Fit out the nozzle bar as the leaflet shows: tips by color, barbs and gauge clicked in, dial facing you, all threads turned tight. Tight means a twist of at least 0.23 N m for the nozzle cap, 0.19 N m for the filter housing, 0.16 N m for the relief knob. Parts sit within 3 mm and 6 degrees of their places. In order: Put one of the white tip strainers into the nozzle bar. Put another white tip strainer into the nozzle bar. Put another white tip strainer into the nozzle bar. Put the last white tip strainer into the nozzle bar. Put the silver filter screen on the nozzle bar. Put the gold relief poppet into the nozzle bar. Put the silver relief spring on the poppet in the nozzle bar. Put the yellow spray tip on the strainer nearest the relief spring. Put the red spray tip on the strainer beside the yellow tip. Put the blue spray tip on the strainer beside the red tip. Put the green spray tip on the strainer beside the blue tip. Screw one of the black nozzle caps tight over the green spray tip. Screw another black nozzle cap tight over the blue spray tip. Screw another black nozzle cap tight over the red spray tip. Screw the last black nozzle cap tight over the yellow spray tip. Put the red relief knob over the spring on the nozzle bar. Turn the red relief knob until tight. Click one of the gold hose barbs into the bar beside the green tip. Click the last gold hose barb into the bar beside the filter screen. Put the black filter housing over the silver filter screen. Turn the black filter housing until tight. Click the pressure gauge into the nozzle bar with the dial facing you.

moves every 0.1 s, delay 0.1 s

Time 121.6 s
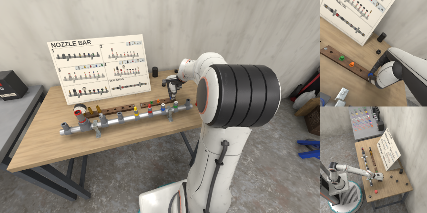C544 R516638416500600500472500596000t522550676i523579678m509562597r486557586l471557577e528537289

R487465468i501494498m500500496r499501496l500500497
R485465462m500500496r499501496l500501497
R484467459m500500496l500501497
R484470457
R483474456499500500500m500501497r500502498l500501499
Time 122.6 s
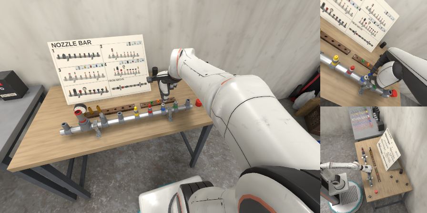C544 R502617381500600501473499596000t522550676i523579678m510564589r485561580l469559573e530537249

hold
hold
hold
hold
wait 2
R501502500
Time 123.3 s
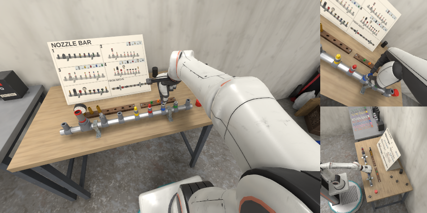C544 R502617381500600500473500596000t522550676i523579678m510564589r485561580l469559573e530536250

R501505501
R501507500
R501506500
R500503500
R500501500
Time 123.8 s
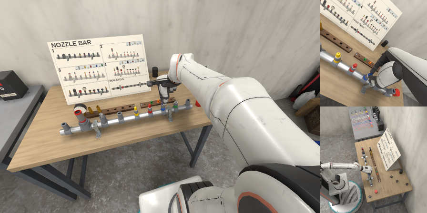C544 R502620381500600500473500596000t522550676i523579678m510564589r485561580l469559573e530536251

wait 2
Rt501505499i501496499
R501500499500499500500t500502500i500499500
Rt500499500i500501500
hold
R500499500t500498500i500502500
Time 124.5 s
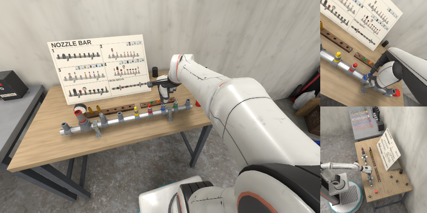C544 R503620381500600500472500596002t522549676i523580678m510564589r485561580l469559573e530536251

R500498500500499500500t500498500i499502500
R500492500t500494500i499508500m500499502r500499502l500499502
R500485501500500500500t500489500i499513500m500500503l501498505
R499477503t500486500i499516500m499498510r500497508l500498504
R496474506t500491500m499499506r500498505l501498508
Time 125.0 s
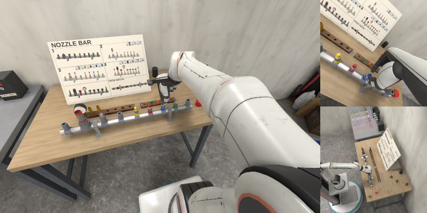C544 R502614382500600500471500596020t521537676i522594678m509563594r486559583l469557577e530536250

R491483513i499506500m500497507l501499506
R487500521m500498505r500500503l501499506
R482516528500501500500m500499505l501500503
R480527531r500500503l501500502
R480535531m500501502r500500503
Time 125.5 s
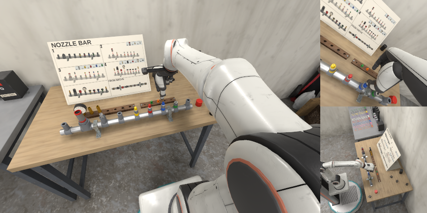C544 R494616393501600499472501596026t521533676i521600678m509560603r486558590l470556584e528535264

R481538529m500501502r500500503
R483538525m500501502r500500503
R485536523m500501502
R490529516
R495519508
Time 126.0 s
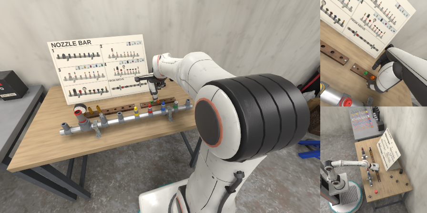C544 R486635406501600499472501596026t521533676i521601678m509561605r486558593l470556585e524536283

R499508502
R500502500
hold
hold
hold
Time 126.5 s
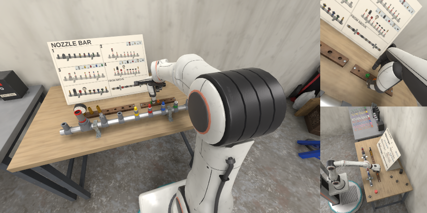C544 R485637407500600500472500596026t521533676i521601678m509561605r486558593l470556585e524536284

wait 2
R498504500
R497509501
R498513501
R500512501
hold
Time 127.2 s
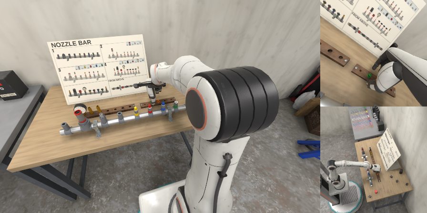C544 R484642408500600500472500596026t521533676i521601678m509561605r486558593l470556585e523537287

R500501499
hold
hold
Rt500502500i500498500
Rt500507500i500492500
Rt500511500i500488500
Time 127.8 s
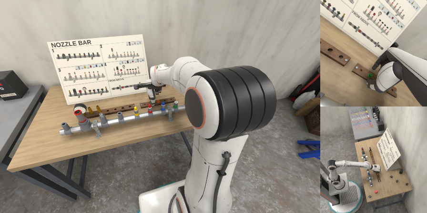C544 R484643408500600500472500596023t521536676i521598678m509561605r486558593l470556585e523537287

Rt500510500i501488500
Rt500510500i501488500
Rt500509500
Rt500508500i500494500
Rt500503500i500496500
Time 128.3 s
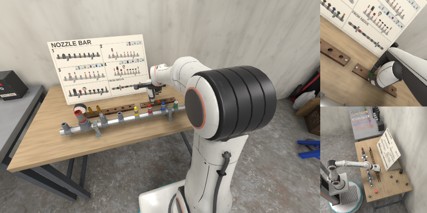C544 R484643408500600500472500596000t521551677i522582679m509561605r486558593l470556585e523537287

Rt500500499i500497499
Rt500504498i501494497m500500497r500500498l500500498
R501499500t501506498i501493498m500499495r500500496l501500496
R501493499t501507498i501495498r500500496l501501496
R503486498500501500500m500500495r500500496l501501496
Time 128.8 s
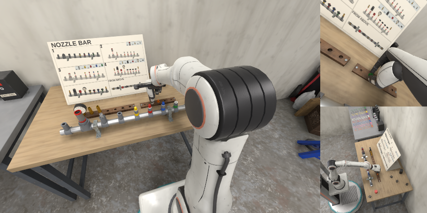C544 R484641408500600500472500596000t521550676i523580678m509561601r486558589l470556581e523537286

R511477493500502500500t501507498i501494498m500500495r500500496l501501496
R520472488500503500500r500501496
R527469483500503500500m500500496r500501496l500501497
R532470480500504500500m500500496r500501496l500501497
R535471478499505500500
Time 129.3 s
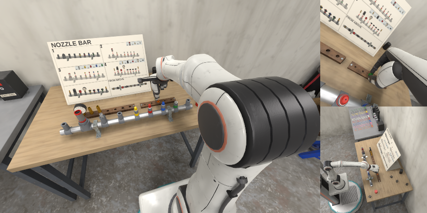C544 R495628401500600501478499598000t522551676i523580678m509561594r486558583l470558576e527535273

R536473478499505500500m500501496r499501497l500501497
R537475477499505499500
R537479477499505499500m500501497r499502498l500501498
R535485478499505499500m500502498
R531492481499504499500
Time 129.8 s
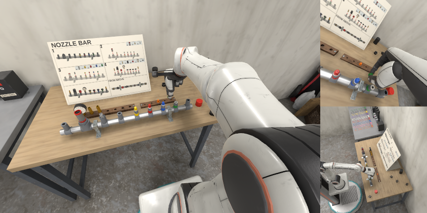C544 R516615389499600501488498599000t522551676i523580678m509564589r485560580l469559572e528535255

R521501487
R511507494498501499500
R504507498
R502503499
hold
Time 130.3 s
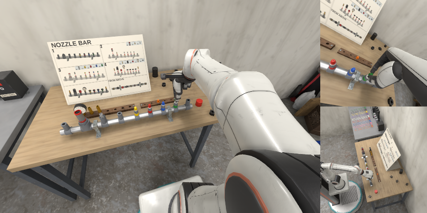C544 R520617386500600500490500599000t522551676i523580678m509564589r485560580l469559572e527536252

hold
hold
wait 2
R500502500
R499505500
R499507499
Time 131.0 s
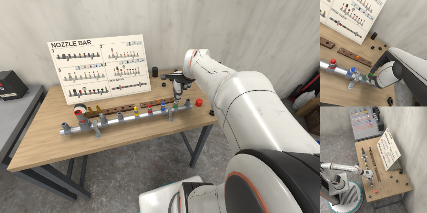C544 R520619386500600500490500599000t522551676i523580678m509564589r485560580l469559572e527536253

R500506499
R501503500
R501501500
hold
hold
Rt500503499i500497499
